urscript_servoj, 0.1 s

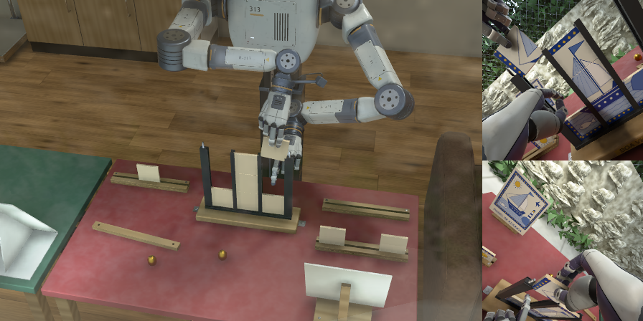R joints 92 3 -93 100 53 -98 94, 502 87 320, 3 -13 -99, 100 -2 3, 3, tips 14 37 124, 24 54 126, 6 55 126, -10 43 56, -22 42 51. L joints 58 34 -116 122 -22 -94 112, 448 92 130, 50 0 -87, -87 0 -50, 0, tips 33 -78 95, 29 -109 121, 5 -40 64, -10 -38 59, -22 -37 55. Torso joints 822. Base. Camera 1880 337 1419, -74 -19 -64, -22 97 -4
servoj([1.6010, 0.0453, -1.6303, 1.7382, 0.9328, -1.7123, 1.6391]) # right
rq_move(248) # right
set_thumb([0.014, 0.037, 0.124]) # right
set_index([0.024, 0.054, 0.126]) # right
set_middle([0.006, 0.055, 0.126]) # right
set_ring([-0.010, 0.043, 0.056]) # right
set_little([-0.022, 0.042, 0.051]) # right
servoj([1.0164, 0.5967, -2.0317, 2.1299, -0.3910, -1.6423, 1.9534]) # left
rq_move(255) # left
set_thumb([0.033, -0.078, 0.095]) # left
set_index([0.029, -0.109, 0.121]) # left
set_middle([0.005, -0.040, 0.064]) # left
set_ring([-0.010, -0.038, 0.059]) # left
set_little([-0.022, -0.037, 0.055]) # left
set_torso([0.822])
set_base([0.000, 0.000, 0.0000])

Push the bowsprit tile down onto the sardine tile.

servoj([1.5731, 0.0974, -1.6238, 1.7894, 0.9015, -1.6704, 1.6729]) # right
rq_move(255) # right
set_thumb([0.015, 0.046, 0.121]) # right
set_index([0.023, 0.050, 0.124]) # right
set_middle([0.006, 0.050, 0.124]) # right
set_little([-0.021, 0.041, 0.051]) # right
set_ring([-0.010, -0.037, 0.060]) # left
set_base([0.000, 0.000, 0.0001])
